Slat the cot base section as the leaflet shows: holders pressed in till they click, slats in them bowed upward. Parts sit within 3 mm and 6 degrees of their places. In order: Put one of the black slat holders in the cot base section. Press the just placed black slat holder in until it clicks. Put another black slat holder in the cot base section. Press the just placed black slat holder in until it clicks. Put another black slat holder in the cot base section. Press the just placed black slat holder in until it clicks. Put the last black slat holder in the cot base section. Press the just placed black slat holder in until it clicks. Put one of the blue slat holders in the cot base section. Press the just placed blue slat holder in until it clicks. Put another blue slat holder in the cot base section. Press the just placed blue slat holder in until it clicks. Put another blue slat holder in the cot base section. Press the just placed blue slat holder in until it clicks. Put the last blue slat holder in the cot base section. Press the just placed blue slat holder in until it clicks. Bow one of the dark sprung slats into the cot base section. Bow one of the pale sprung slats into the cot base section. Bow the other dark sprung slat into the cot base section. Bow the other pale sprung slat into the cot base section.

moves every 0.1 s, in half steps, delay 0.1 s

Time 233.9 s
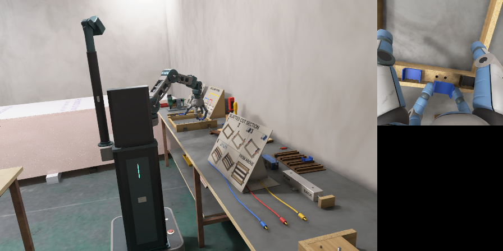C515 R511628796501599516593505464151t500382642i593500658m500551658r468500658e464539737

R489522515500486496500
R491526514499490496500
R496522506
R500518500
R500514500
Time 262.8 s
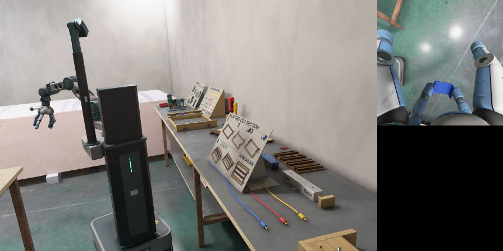C515 R215619760483599498508503600151t500382642i593500658m500551658r469500657e291539735

hold
hold
hold
B500500500
B501500498
B502500494
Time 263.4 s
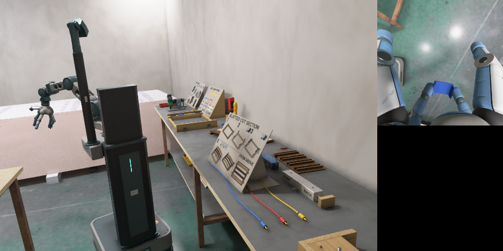C515 R215619759483599498507503600151t500382642i593500658m500551658r469500657e291539734

B503500488
B505500481
B508500474
R500500504 B510500468
B511500463
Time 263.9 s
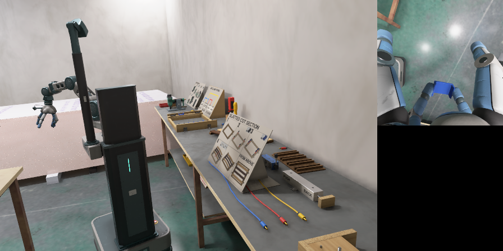C515 R218618768483599499512503599151t500382642i593500658m500551658r469500657e293539740

R502500502 B513499458
B515499452
B516499447
R502500501 B518499442
B519499437
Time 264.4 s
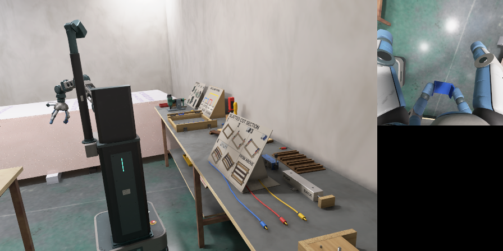C515 R231619798483599502527503596151t500382642i593500658m500551658r469500657e301539758

R501500502 B521498432
B522498427
B523498425
B524498422
B525497419
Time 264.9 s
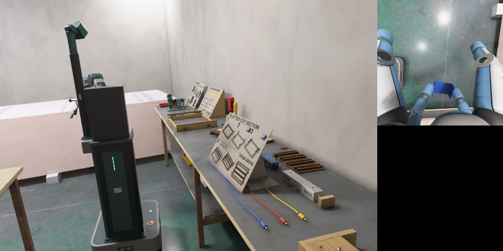C515 R261619839484599506550503587151t500382642i593500658m500551658r469500657e319539784

R503500501 B526497417
B527497416
R500498500 B528497416
B528497414
B528497414
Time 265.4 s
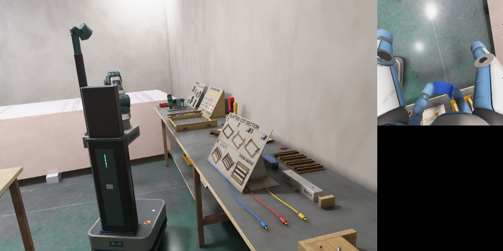C515 R311618879487599510574503568151t500382642i593500658m500551658r469500657e350539808

B528497414
B528497415
B527497416
B527497417
B527497418
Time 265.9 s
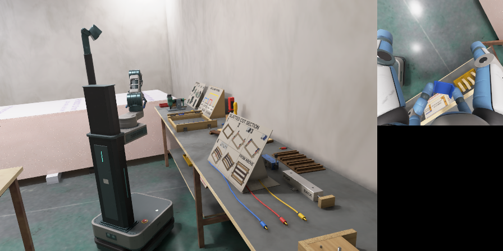C515 R376619902491599514592503540151t500382642i593500658m500551658r469500657e389539823

B527497420
B526497422
B525497425
B525497428
B524497431
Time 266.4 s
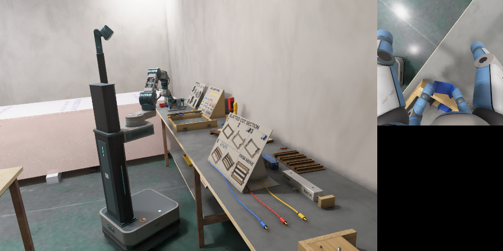C515 R441619904495599516599503510151t500382642i593500658m500551658r469500657e430539825

B522497434
B521498437
B520498441
R498500500 B518498444
B517498447
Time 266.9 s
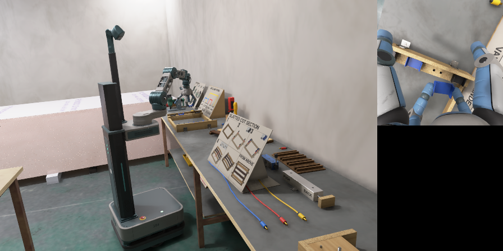C515 R493618891500599517599503485151t500382642i593500658m500551658r469500657e462539817

B515498452
B513498458
R498500501 B512498463
B511498467
B509498473
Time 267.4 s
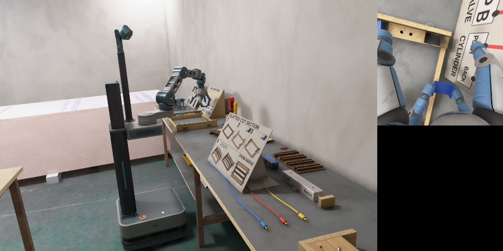C515 R526618874503599517594503467151t500382642i593500658m500551658r469500657e482539806

B506498479
R496498501 B504498484
B503498488
hold
R500500500
